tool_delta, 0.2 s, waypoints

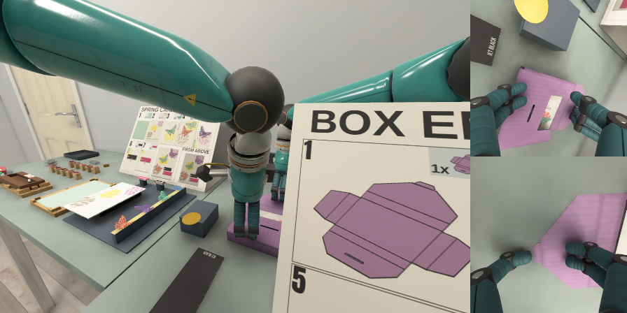R 140 262 424, -2 100 -2, -40 -3 -92, 46, tips 0 -32 130, 12 31 131, -12 31 131. L 23 208 286, 2 91 42, 6 -42 90, 65, tips 0 42 141, 12 -40 142, -12 -41 141. Base. Camera 262, 0 30 95, 100 0 0

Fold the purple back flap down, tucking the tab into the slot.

R500505507502500500480t500506499i500496500m500496500 L501498502500500500506t500500500i500494501m500495501 B499500500
